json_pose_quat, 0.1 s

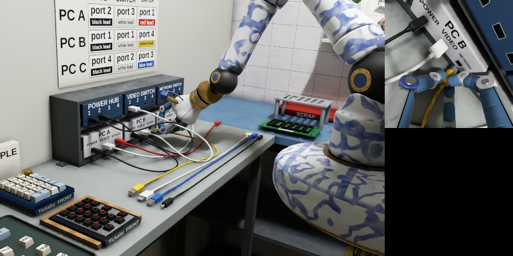R 612 -22 42, 74 5 -67, 32 -91 28, 6, tips 0 -13 146, 5 3 139, -11 7 146. Base. Camera -35 862 383, 50 -82 -29, -84 -54 6
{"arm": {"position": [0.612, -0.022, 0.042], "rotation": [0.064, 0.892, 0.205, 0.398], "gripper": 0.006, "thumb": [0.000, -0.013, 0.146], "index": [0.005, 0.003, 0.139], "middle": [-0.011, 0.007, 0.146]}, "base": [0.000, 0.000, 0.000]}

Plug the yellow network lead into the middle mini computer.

{"arm": {"rotation": [0.076, 0.883, 0.215, 0.410], "gripper": 0.000, "thumb": [0.000, 0.006, 0.135], "index": [0.003, 0.002, 0.138], "middle": [0.008, -0.014, 0.128]}}
